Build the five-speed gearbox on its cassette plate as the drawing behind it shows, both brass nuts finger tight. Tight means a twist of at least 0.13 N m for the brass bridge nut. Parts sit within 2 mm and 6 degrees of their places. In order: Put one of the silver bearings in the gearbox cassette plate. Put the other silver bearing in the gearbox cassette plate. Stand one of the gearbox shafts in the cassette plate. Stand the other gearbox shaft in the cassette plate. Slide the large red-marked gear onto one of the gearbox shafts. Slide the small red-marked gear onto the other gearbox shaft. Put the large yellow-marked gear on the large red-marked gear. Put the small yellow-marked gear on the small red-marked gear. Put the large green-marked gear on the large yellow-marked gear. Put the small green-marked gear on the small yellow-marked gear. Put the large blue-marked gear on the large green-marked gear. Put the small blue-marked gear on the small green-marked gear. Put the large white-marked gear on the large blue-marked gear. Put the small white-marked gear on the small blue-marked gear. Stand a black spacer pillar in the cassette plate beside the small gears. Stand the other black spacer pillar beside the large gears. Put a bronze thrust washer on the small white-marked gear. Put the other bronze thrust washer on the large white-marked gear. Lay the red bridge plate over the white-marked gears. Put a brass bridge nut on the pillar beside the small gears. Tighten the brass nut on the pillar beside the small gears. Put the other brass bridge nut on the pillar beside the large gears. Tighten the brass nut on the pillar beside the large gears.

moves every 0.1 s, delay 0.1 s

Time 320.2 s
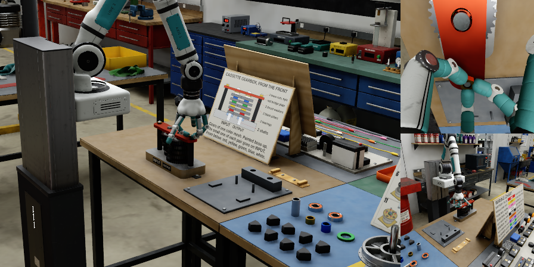C517 R497665771500600499589500454013t500487632i613463629m509511633r491513632l388464629e451512759

R500498499500551500500
R500498499500551499500
R500498498500552499500
R500498498500552500500
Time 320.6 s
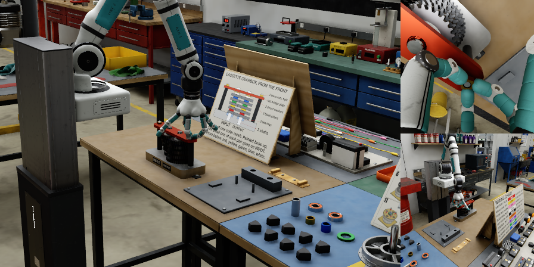C517 R497665771500600500530500405013t500487632i613463629m509511633r491513632l388464629e452512759

R500498499500552500500
R500498499500552500500
R500498499500552499500
R499498499499552500500
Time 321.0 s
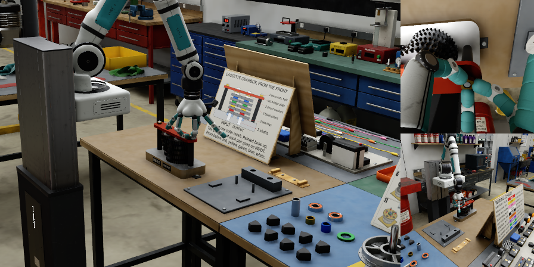C517 R497665770499600500453500412013t500487632i613463629m509511633r491513632l388464629e452512759

R499497499499551500500
R499497499500538500500
R499497499500517500500
hold
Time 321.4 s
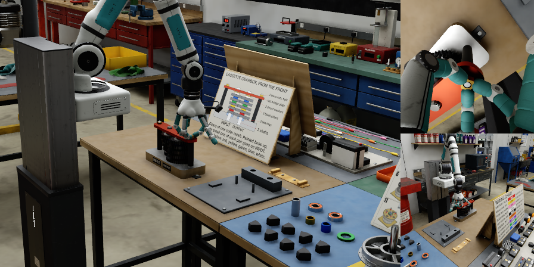C517 R497665770500600500410500457013t500487632i613463629m509511633r491513632l388464629e452512759

hold
R499497499500499500500t500512491i504499496m491490490r508489491
R499497499500498500500t500504497i501500499m497497497r502496497
R499498499500496500500t500499500i500500501m500501500r500501500
